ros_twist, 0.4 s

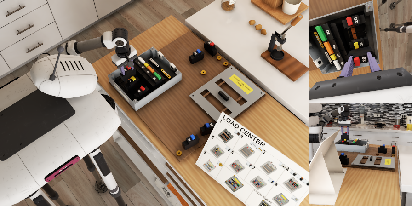R 477 145 148, 1 0 -100, -100 1 -1, 39. Base. Camera -8 -806 1476, 30 45 -84, 78 -62 -6

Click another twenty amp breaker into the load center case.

twist: {linear: {x: 0.000, y: 0.000, z: -0.032}, angular: {x: 0.00, y: 0.00, z: 0.00}}
gripper: {position: 0.000}
cmd_vel: {linear: {x: 0.000, y: 0.000}, angular: {z: 0.000}}
